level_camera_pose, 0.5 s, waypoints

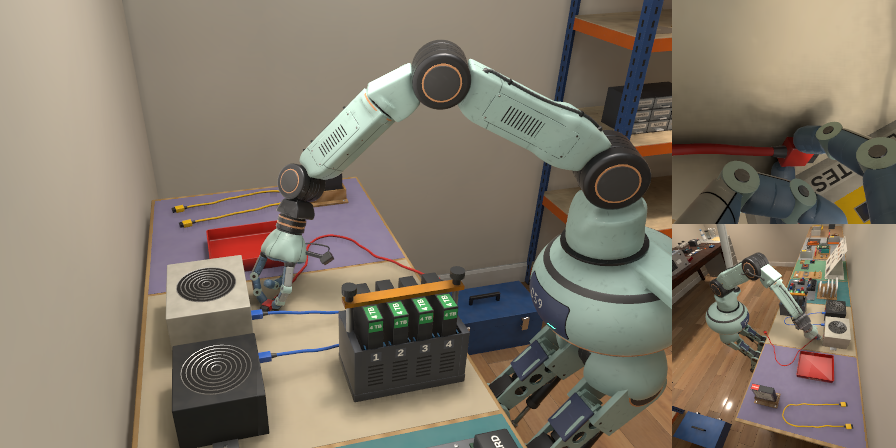R -145 746 998, -27 89 -37, -51 -45 -73, 26, tips 0 28 103, 16 7 145, -15 8 146. Base. Camera 757, -1 49 87, 100 2 0
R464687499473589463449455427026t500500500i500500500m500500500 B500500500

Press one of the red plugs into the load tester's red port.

R465681501470589466442455432011i493500498m508495496
